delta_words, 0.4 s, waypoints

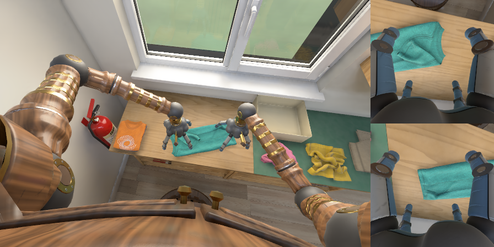R 284 932 409, 0 100 0, -77 0 64, 195, tips 0 -110 179, 110 0 179, 0 109 179, -110 0 179. L -48 933 413, 0 100 0, -70 1 -72, 195, tips 0 109 179, 110 0 179, 0 -110 179, -110 0 178. Base. Camera 1896, 0 88 47, 100 0 0

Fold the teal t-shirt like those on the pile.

R left 8 down 1 near 3 tipaway 0 close 19t500514500i487500500m500488500r513500500 L left 3 away 3 cw 4 close 18t500487500i487500500m500512500r514500500 B500500500
